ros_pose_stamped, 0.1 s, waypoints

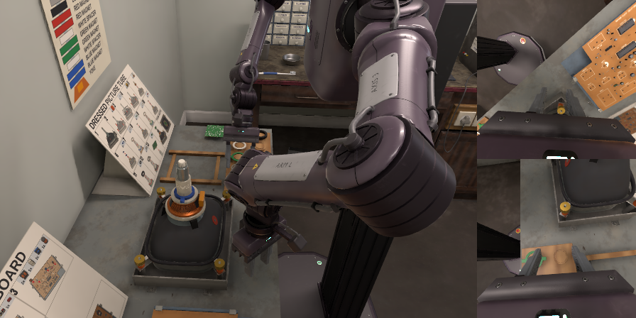R 279 -136 100, 6 54 -84, 99 -11 0, 60. L 254 282 160, 0 0 -100, 76 66 0, 38. Base. Camera 322 775 834, -3 -79 -61, -100 3 2
right_pose: {position: {x: 0.2787, y: -0.1356, z: 0.1003}, orientation: {x: -0.714, y: -0.642, z: -0.209, w: 0.187}}
right_gripper: {position: 0.0604}
left_pose: {position: {x: 0.2536, y: 0.2821, z: 0.1598}, orientation: {x: 0.415, y: 0.910, z: -0.003, w: 0.000}}
left_gripper: {position: 0.0378}
base: {forward: 0.0000, left: 0.0000, turn_left: 0.000}

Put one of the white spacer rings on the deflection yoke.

right_pose: {position: {x: 0.2370, y: -0.1750, z: 0.0758}, orientation: {x: -0.752, y: -0.596, z: -0.222, w: 0.174}}
left_pose: {position: {x: 0.2536, y: 0.2821, z: 0.1598}, orientation: {x: 0.417, y: 0.909, z: -0.001, w: 0.001}}
base: {forward: 0.0000, left: -0.0005, turn_left: 0.000}
